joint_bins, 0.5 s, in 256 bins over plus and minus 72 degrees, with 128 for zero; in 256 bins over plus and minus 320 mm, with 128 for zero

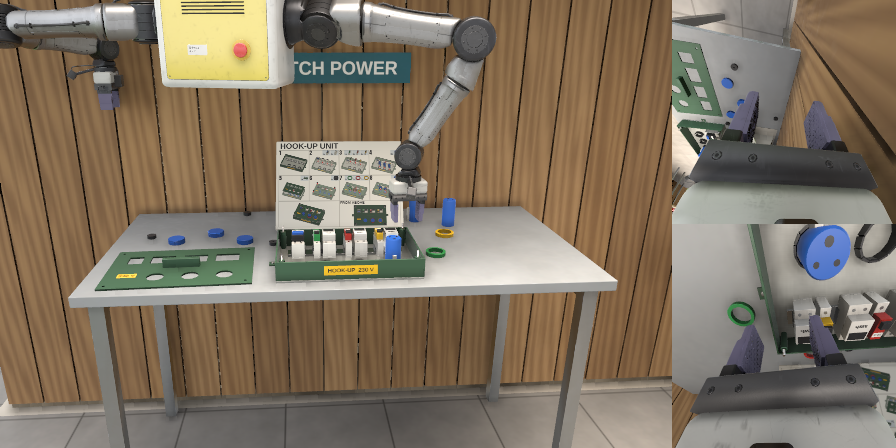R joints 34 89 -121 120 7 -32 66, 59 -467 134, -1 0 -100, -32 95 0, 58. L joints 92 111 -106 133 80 -80 -53, 239 501 393, 0 0 -100, 97 25 0, 58. Torso joints 602. Base. Camera -1403 -528 614, 93 17 -33, 18 -98 0

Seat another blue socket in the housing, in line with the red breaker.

145 124 143 107 201 128 6 157 128 128 128 128 128 128 128 157 128 128 128 128
